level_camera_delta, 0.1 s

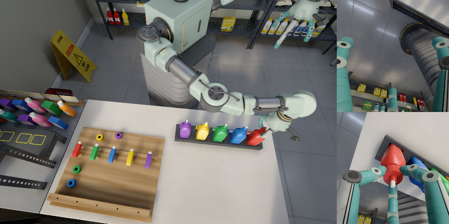R 436 711 292, 0 100 0, -99 0 12, 28, tips 0 -22 146, 19 11 146, -19 11 146. L 495 463 623, 0 100 0, -69 0 -72, 142, tips 0 82 147, 71 -41 147, -71 -41 147. Base. Camera 879, -1 88 48, 100 1 0

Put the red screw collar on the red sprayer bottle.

R500501499500558500485t500520490i474486485m522486487 L500500500500500500500
